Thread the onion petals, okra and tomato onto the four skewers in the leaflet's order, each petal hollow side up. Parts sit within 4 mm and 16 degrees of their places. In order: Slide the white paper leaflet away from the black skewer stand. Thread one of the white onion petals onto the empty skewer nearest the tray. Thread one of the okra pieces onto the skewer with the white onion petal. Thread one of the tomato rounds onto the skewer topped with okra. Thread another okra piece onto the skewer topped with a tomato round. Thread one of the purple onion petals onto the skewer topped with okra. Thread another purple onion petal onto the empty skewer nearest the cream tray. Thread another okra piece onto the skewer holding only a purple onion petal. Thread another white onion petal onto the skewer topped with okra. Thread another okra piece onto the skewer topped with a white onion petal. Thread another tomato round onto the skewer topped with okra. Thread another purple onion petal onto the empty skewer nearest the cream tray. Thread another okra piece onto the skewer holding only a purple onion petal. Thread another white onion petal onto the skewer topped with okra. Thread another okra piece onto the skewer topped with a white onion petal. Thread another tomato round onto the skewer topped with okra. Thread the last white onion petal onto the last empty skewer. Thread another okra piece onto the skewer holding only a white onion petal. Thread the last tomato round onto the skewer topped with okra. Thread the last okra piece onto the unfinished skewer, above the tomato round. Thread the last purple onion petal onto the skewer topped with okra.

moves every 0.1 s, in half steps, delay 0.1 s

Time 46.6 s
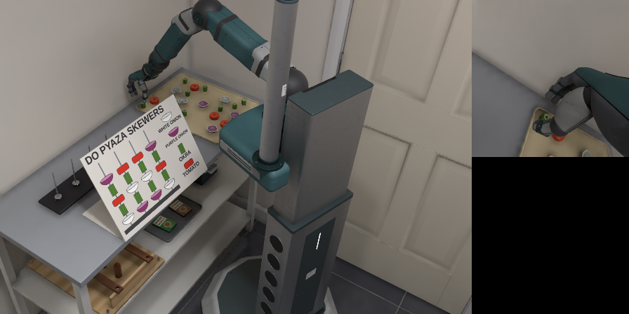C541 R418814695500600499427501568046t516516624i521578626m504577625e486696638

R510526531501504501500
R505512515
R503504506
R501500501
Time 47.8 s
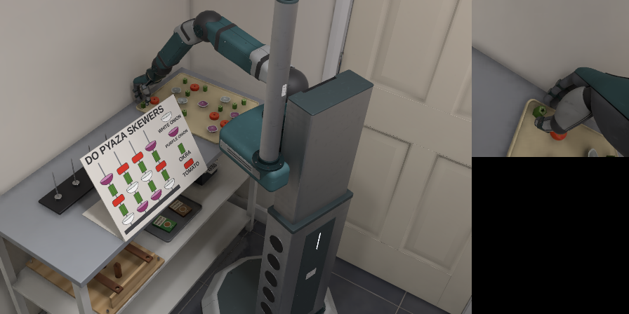C541 R419824703500600500429500570030t515523625i521567626m504569625e486707643

R500514500t500505500i500493500m500495500
R500506500t500505500i500493500m500495500
R500502500t500505500i500493500m500495500
Rt500505500i500493499m500495500
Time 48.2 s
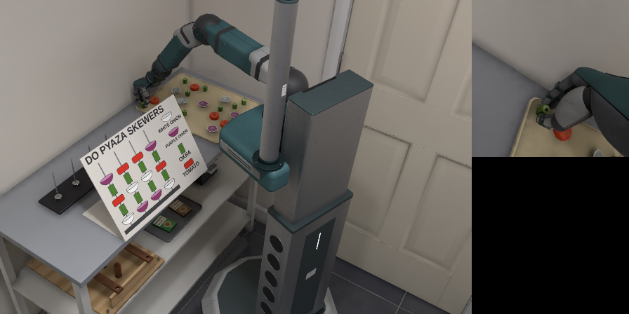C541 R419827703500600500429500570017t515529625i521559626m504563625e485710643

Rt500503500i500492499m500495500
Rt500500499i500498499m500495500
Rt500500499m500495500
Rm500495500
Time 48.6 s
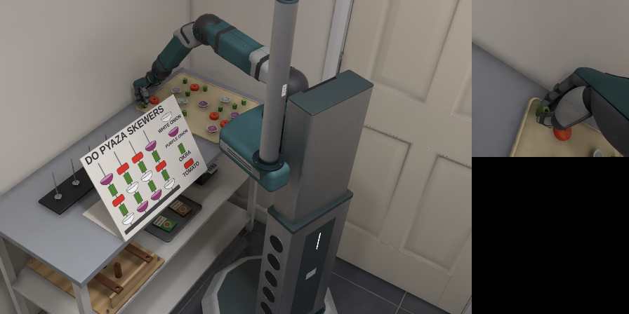C541 R419827703500600500429500570012t515529625i522555626m504557625e485710643

R500498500m500495500
R500486500t501504499i499498499m500500499
R501468499t501508499i499495499m500500499
R498446493t501509498i499495498
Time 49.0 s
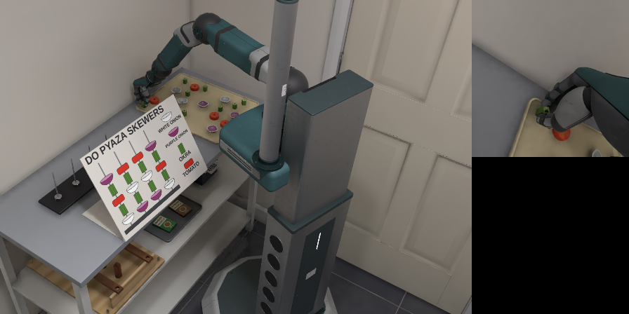C541 R419825703500600500429500570011t515529624i521555625m504554625e486709643

R495434482500498500500m500498499
R490430464500494500500t500507498i500494498
R485434443500490500500t500507498i500493498m500497499
R482442423500488500500t500508498
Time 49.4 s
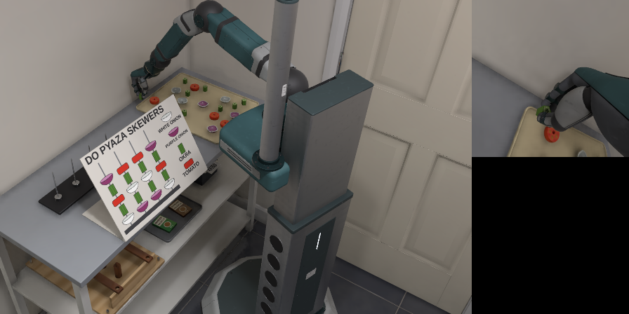C541 R418812698499600500427499568010t515531624i521556626m504555625e486697640

R478450409499486499500t501509498
R474458402499484499500
R471464396499482499500
R472466392499482499500
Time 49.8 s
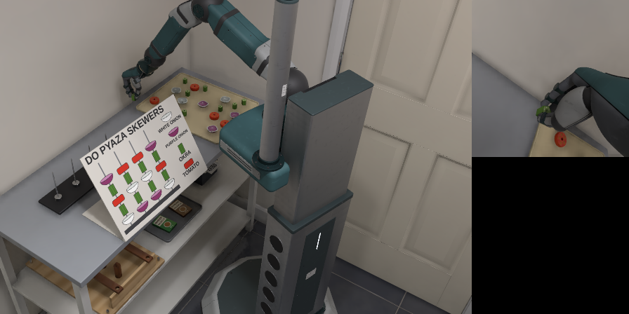C541 R413802679500600501420499560009t514531624i522555626m504554625e485684631

R474466393499482499500
R471468394500482500500
R471470394500482500500
R472472392499482499500
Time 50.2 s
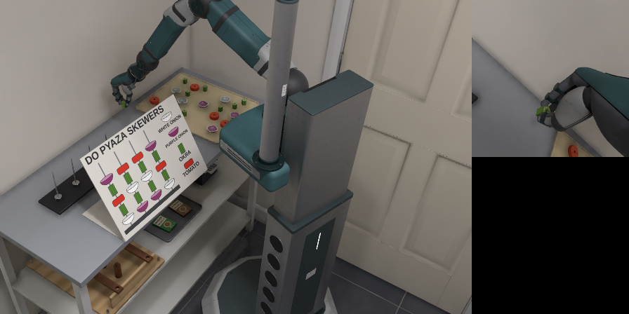C541 R408795657500600501413499549009t514531624i522555626m504554625e484675620

R472474392499480499500
R472480389500480500500
R473486391500480500500
R474494402500482500500
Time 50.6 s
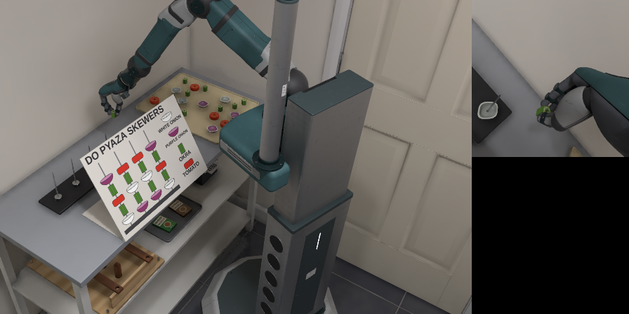C541 R402790635500600501407499536009t514531624i522555626m504554625e483670609

R477506416499484499500
R485514443499490499500
R493516466
R498510485499498501500
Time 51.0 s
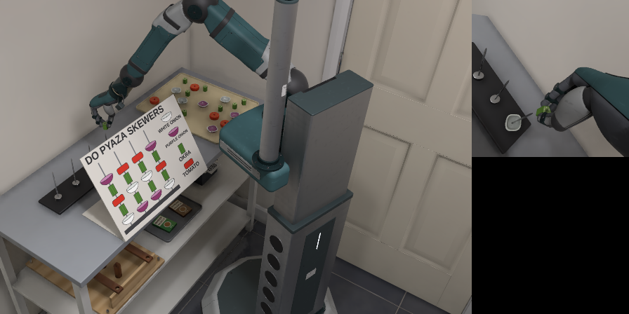C541 R398791621500600500404500527009t514531624i522555626m504554625e481669602

R498504493
hold
hold
R500504500
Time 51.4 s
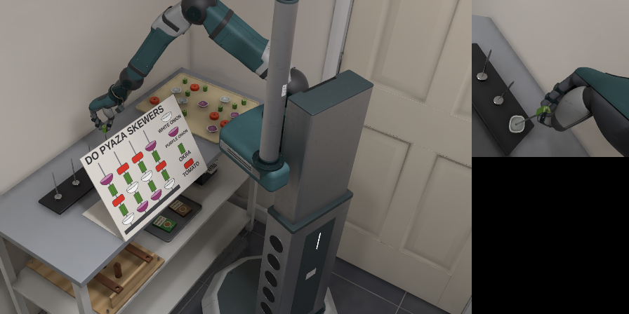C541 R398792620500600500404500526009t514531624i522555626m504554625e480670601

R500510500
R499514499
R500518500
R500524500500500497500
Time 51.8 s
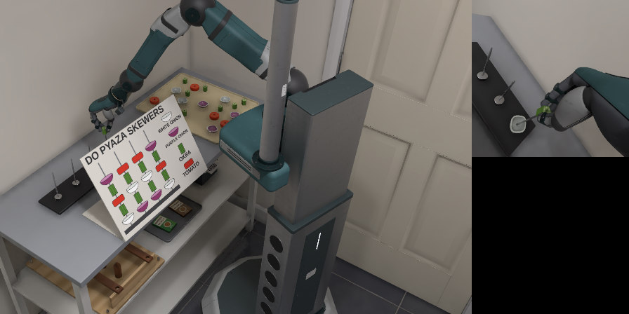C541 R398794619500600500403500526009t514531624i522555626m504554625e479671602

R499528501498500496500
R496534502497500489500
R496540502495500482500
R494542503495500482500
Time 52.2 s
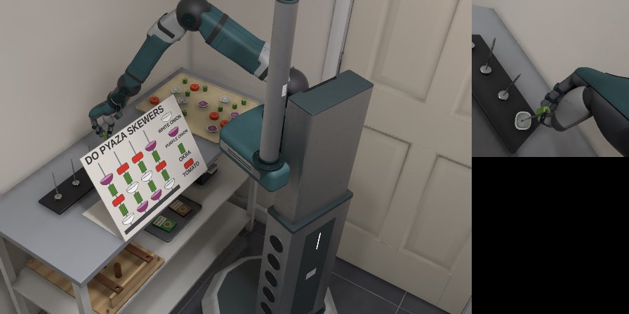C541 R398801619506600498404506526009t515530624i521554626m504554625e476676602

R494544503497500486500
R496544502497500492500
R499544501
R499542501500500500500
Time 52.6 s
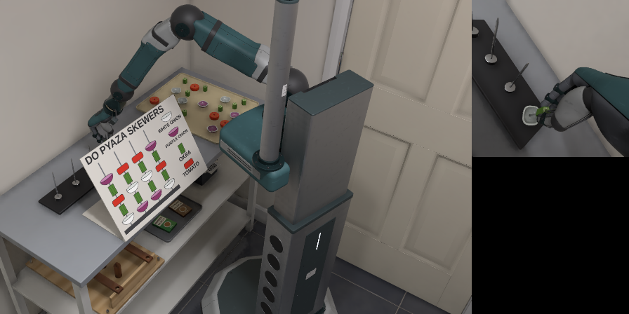C541 R398810620515599496405516526009t515529625i521554625m504553625e472684604

R499540501
R500534500
R500530500
R500522500
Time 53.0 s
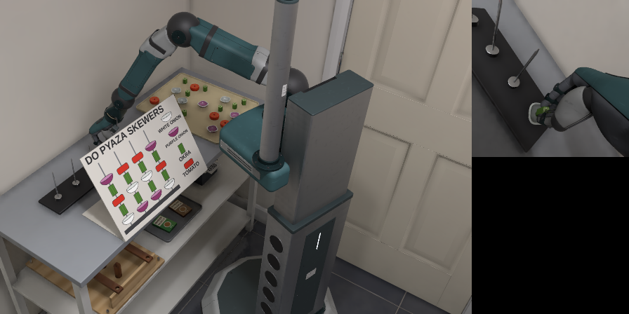C541 R398818620515599496405516526009t514529625i521554625m504553625e469690604

R499512501
R499506501
hold
hold
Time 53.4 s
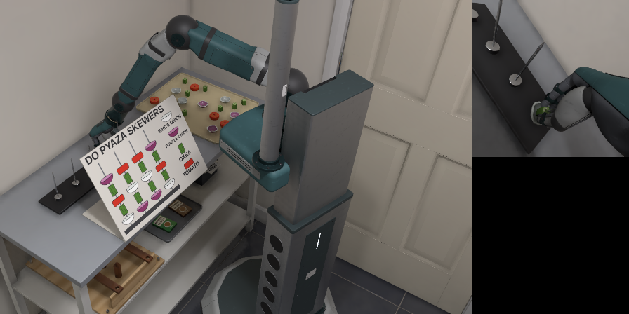C541 R398820620515599496405515526009t515529625i521553625m504553625e468692605

hold
R500498500t500506499i500498499m500499500
Rt500499500i500499500m500499500
R499498499t500498500i500502500m500502500
R499494499t500496500i500504500m500505500
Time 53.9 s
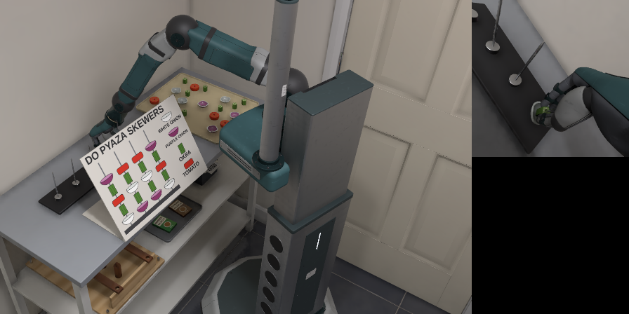C541 R398820620515599496405515526011t515528625i522554626m504553625e468692605

R500482500t500491499i500515500m500513500
R500466500t501479499i500521500m500525500
R500438500t501478499i500526500
R501416499501500501500t500489500m500517500
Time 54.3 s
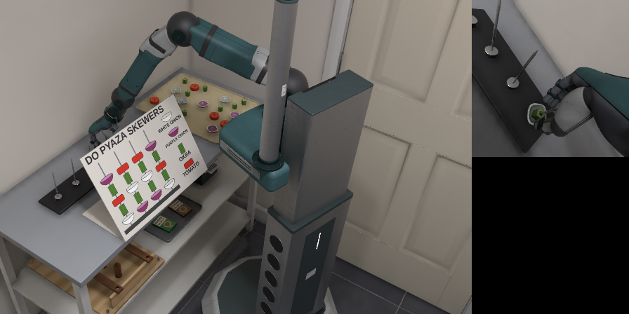C541 R397815620515599496405515526042t515514624i522571626m504571625e469690604

R504422501503500508500t500498500m500510500
R507440504505500515500
R507452507505502518500t500502500
R507454510505502518500
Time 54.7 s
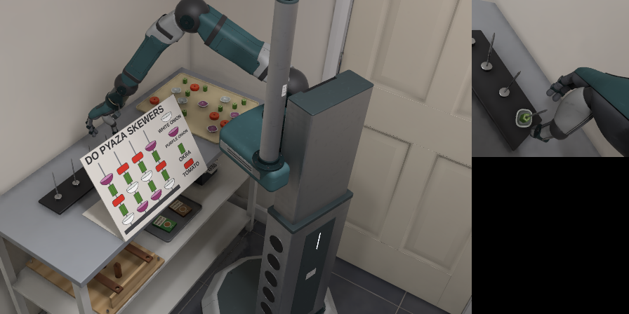C541 R398800620507600498404507526062t515507624i522584625m504585625e475678603

R515454525503506511500
R526456546502510504500
R538472568500514500500
R545488583500518500500
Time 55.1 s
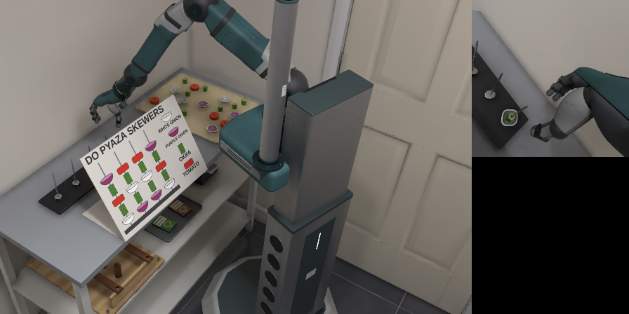C541 R402791627499600500405499531062t515508624i522585625m504585625e481670604

R550504593500520500500
R552512600500522500500
R553518601500522497500
R555520600501520499500
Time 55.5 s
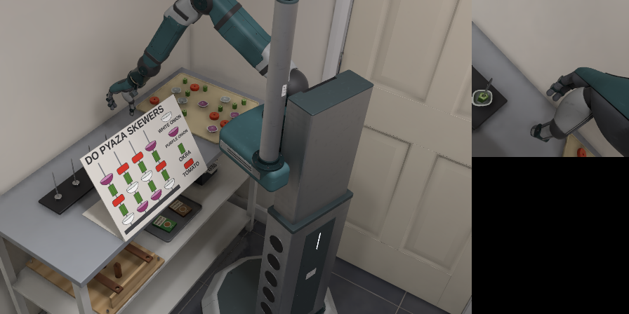C541 R412792646499600500411500545062t515508624i522585625m504585625e486668612

R554522597500520500500
R556526596500522500500
R561526590500520500500
R568526582501518499500
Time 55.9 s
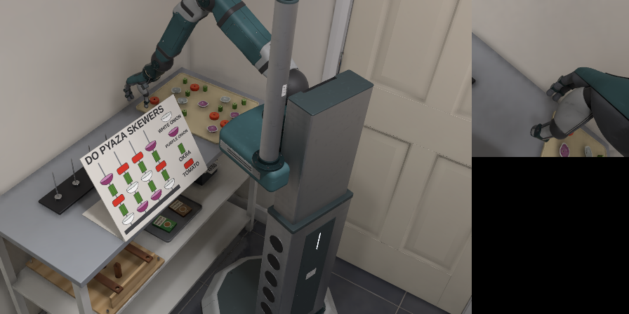C541 R423797666500600499419500558062t515508624i522585625m504585625e489671622

R578526569500518500500
R584526559501520501500
R594526549501520501500
R600528539500518500500
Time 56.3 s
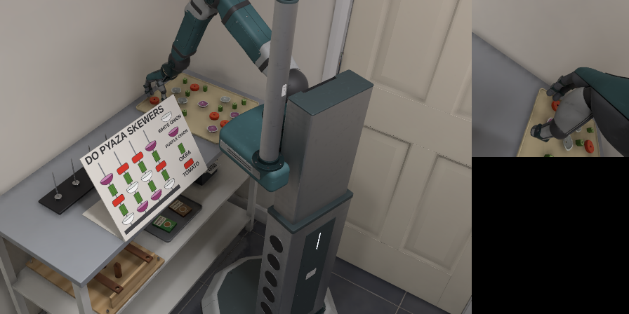C541 R439802679499600500428500569062t515508624i522585625m504585625e494673631

R606526527501518499500
R610526520500518500500
R611526516500520500500
R609528514499520499500
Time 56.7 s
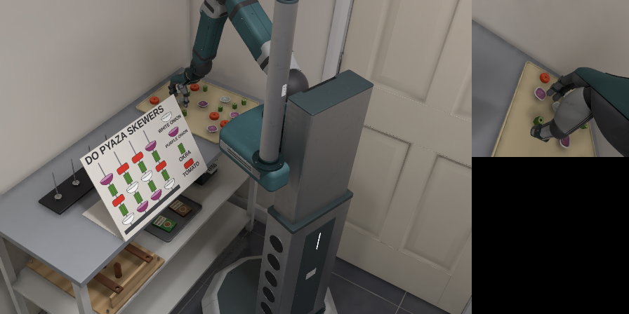C541 R461808684499600500438499578062t515508624i522585625m504585625e501673638

R608532516499520499500
R605536516500522500500
R593540518500520500500
R576540518501516499500
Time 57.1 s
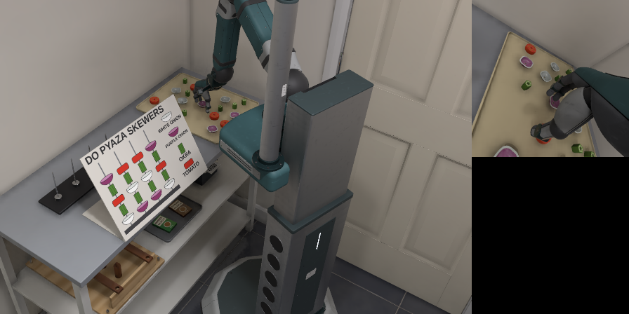C541 R482815686499600500451500587062t515508624i522585625m504585625e509676645

R552532518501510499500
R532522513500506500500
R516512507500504500500
R506504503
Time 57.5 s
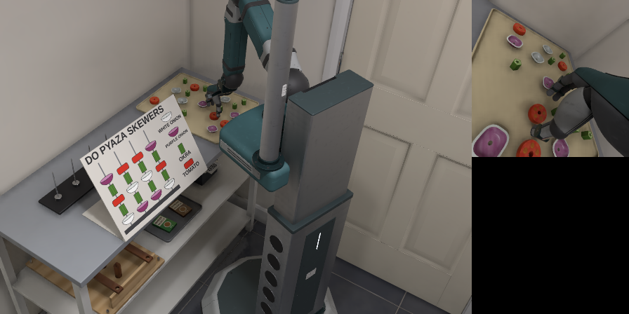C541 R491821689500600500457500590062t515508624i522585625m504585625e513681651

hold
hold
R500508503t500506500i499495500m500495500
R497516506
R497522506i500495500m500495500
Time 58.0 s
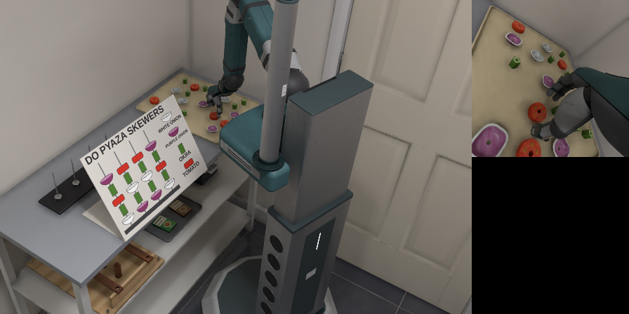C541 R492822690500600500458500591057t515511624i521582625m504583625e513682652

R496526504t500504500i500495500m500495500
R497524503t500504500i500495500m500495500
R499520501t500504500i500495500m500495500
R500514500t500504500i500495500m500495500
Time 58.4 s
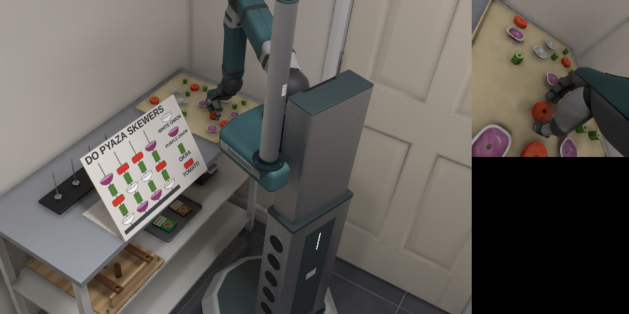C541 R491827691500600500458500591045t515516624i521576625m504577625e512687654

R501510499t500504500i500495500m500495500
Rt500504500i500495500m500495500
Rt500504500i500495500m500495500
Rt500499500i500499500m500495500
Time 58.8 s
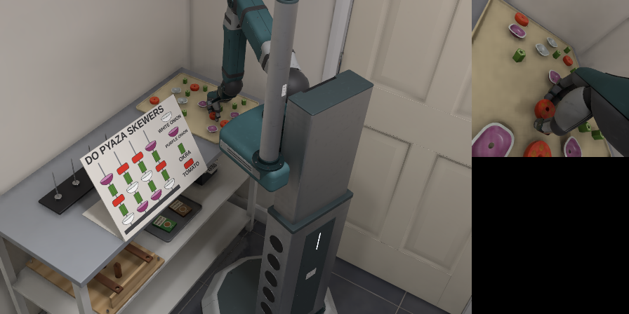C541 R491829691500600500458500591036t515520624i521571626m504571625e512689655

Rt500499500m500495500
Rt500504499i500497499m500500499
Rt501510499i500494499
R500496500t500507499i500497499
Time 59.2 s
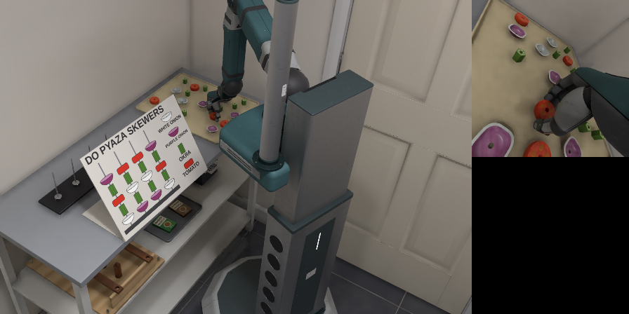C541 R491829691500600500458500591035t515519624i521569625m504569625e512689655

R500484500m500499500
R499466501t500506499i500496499m500498500
R493440499499498499500i500495499
R481418496499496499500i500494499
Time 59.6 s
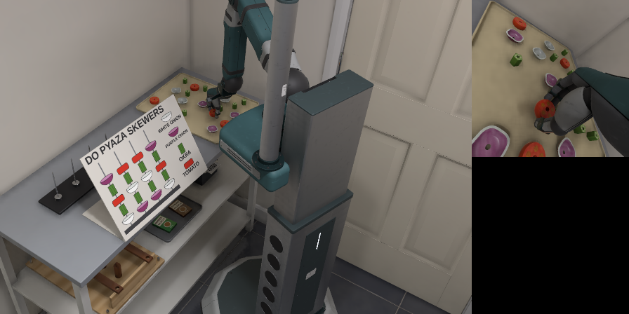C541 R491824691500600500457500590034t515521624i521570625m504569625e513686654

R463408493500492500500t501507499m500498499
R444410489500488500500t501508499
R430416487500484500500t501509499i499494499m500497500
R420422483500482500500
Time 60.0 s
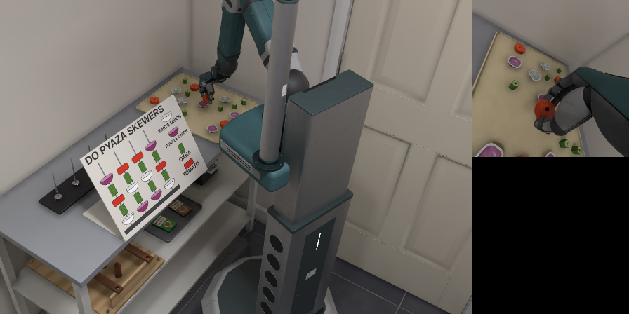C541 R482805689500600500451500587033t515521624i522569625m504569625e513671644

R416432476500482500500i499493499
R414444469499480499500m500497499
R411454458499478499500
R409462445500478500500
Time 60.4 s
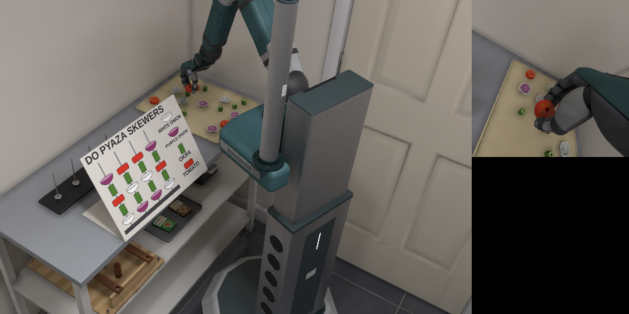C541 R465792684501600500439500579033t515521625i521569626m504569625e510662633

R408470434499478501500
R410478427499476501500
R412486421500476500500
R414492417500476500500
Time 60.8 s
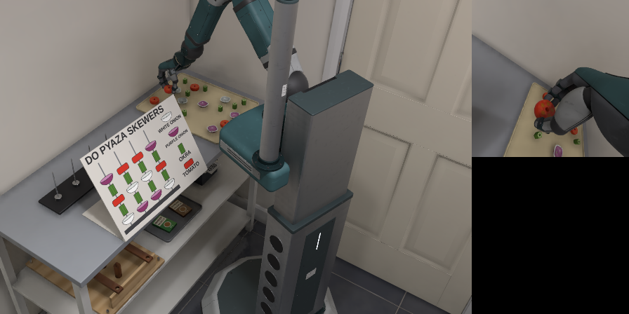C541 R447786671501600500427500568033t515521625i521569626m504568625e505658624

R416498414499476501500
R418500412499476501500
R419502411500476500500
R420504409500476500500
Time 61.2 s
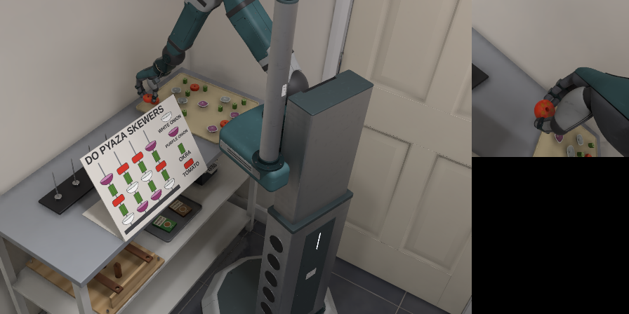C541 R430786654501600500416501554033t515521625i521569626m504568625e498659616

R420506409499476501500
R419508411500478503500
R422512411499478501500
R425514414500480500500
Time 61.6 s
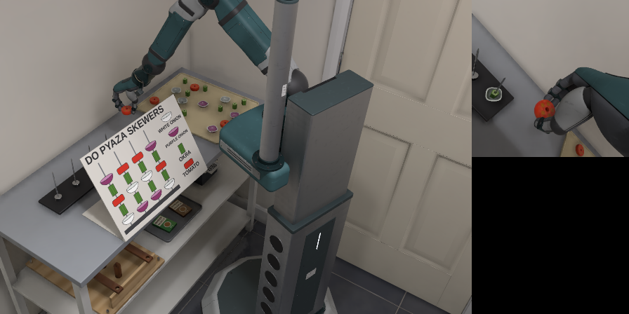C541 R414787636500600500408500539033t515521625i521569626m504568625e490662609

R431520422500482500500
R444524434499486501500
R463526455500490503500
R479522475
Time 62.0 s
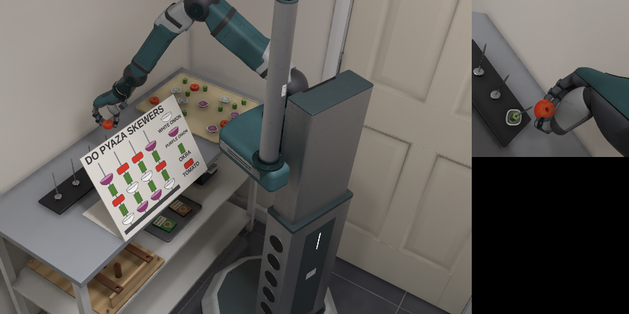C541 R400792621501600500404501528033t515521625i521569626m504568625e482668603

R491514489
R497504494500500500500
hold
R501500499500500500500t500509498m500498499
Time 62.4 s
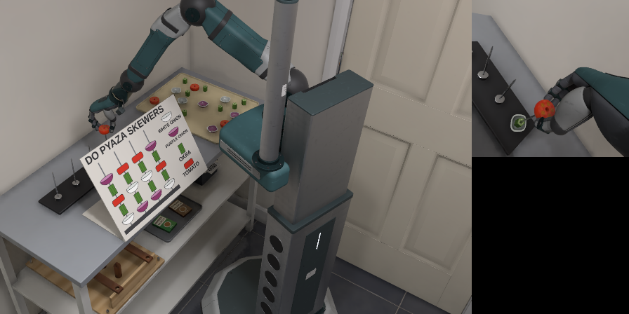C541 R399794619500600500403500526033t515521625i521569626m504568625e479671602

hold
R501504501
R501510501
R501514501
